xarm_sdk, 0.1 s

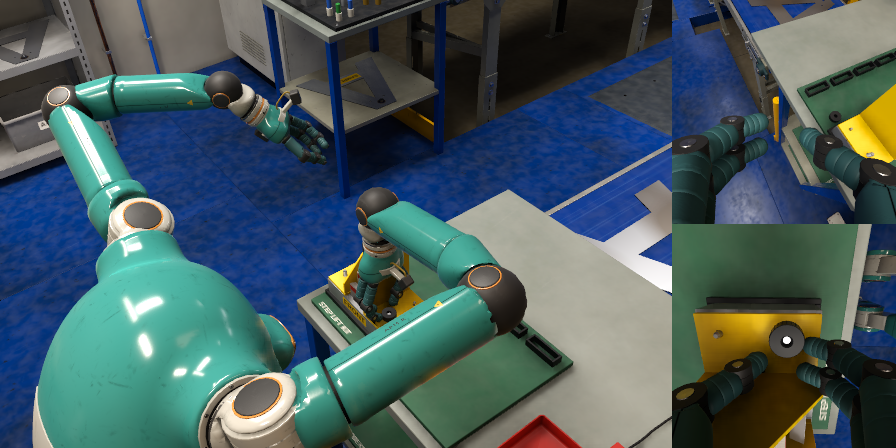R 407 20 87, 1 0 -100, -100 -7 -1, 26, tips 0 -22 145, 12 23 147, -12 18 145. L 466 318 251, 62 -34 -71, -48 -88 0, 25, tips 0 22 145, 12 -21 147, -12 -21 146. Base. Camera -90 -722 1038, 37 67 -64, 84 -54 -8
right.set_servo_cartesian([406.5, 20.1, 86.9, -179.5, -0.1, -86.3])
right.set_gripper_position(174)
right.move_thumb(0.0, -22.3, 145.3)
right.move_index(11.5, 23.5, 146.7)
right.move_middle(-11.5, 17.6, 145.3)
left.set_servo_cartesian([465.9, 317.8, 251.1, -179.7, -45.1, -28.9])
left.set_gripper_position(171)
left.move_thumb(0.0, 21.7, 145.3)
left.move_index(11.5, -20.7, 146.6)
left.move_middle(-11.5, -20.9, 146.3)
base.move(0.0, 0.0, 0.0)

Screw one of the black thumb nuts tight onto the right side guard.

right.set_servo_cartesian([407.4, 6.6, 87.0, -179.5, 0.0, -77.5])
right.set_gripper_position(167)
right.move_thumb(0.0, -22.1, 145.2)
right.move_index(11.5, 19.9, 146.3)
right.move_middle(-11.5, 20.6, 146.0)
left.set_servo_cartesian([465.8, 316.0, 251.6, -179.6, -45.1, -29.0])
left.set_gripper_position(176)
left.move_thumb(0.0, 21.7, 144.8)
left.move_index(11.5, -21.3, 146.3)
left.move_middle(-11.5, -21.7, 146.1)
base.move(0.0, 0.5, 0.0)
